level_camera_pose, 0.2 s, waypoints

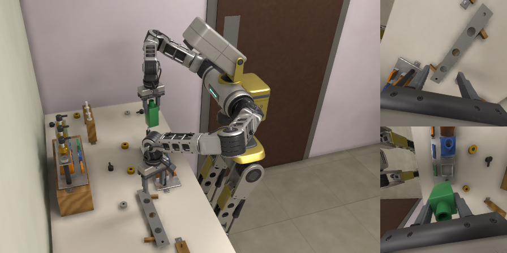R -143 905 1474, 0 100 1, -86 0 -51, 48. L -104 1005 1081, 0 100 0, -75 0 -66, 66. Base. Camera 1983, 2 56 83, 100 -3 0
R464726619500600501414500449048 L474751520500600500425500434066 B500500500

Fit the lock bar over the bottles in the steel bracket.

R464731609500600500407500462043 L473758511500600500411500454066
